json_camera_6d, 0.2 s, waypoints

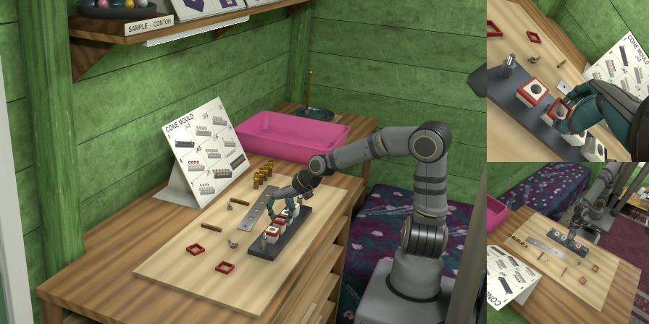R 111 166 1615, -6 92 38, -90 -21 38, 35, tips 13 15 104, 18 62 105, 3 63 105. Base. Camera 854, 5 -92 -39
{"arm": {"position": [0.111, 0.166, 1.615], "rotation": [-0.426, 0.322, -0.846, -0.903, -0.208, 0.375], "gripper": 0.035, "thumb": [0.013, 0.015, 0.104], "index": [0.018, 0.062, 0.105], "middle": [0.003, 0.063, 0.105]}, "base": [0.000, 0.000, 0.000]}

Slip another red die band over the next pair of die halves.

{"arm": {"position": [0.110, 0.172, 1.617], "rotation": [-0.425, 0.323, -0.845, -0.903, -0.209, 0.375], "gripper": 0.020, "thumb": [0.014, 0.026, 0.103], "index": [0.018, 0.055, 0.104], "middle": [0.004, 0.059, 0.105]}, "base": [0.000, 0.000, 0.000]}
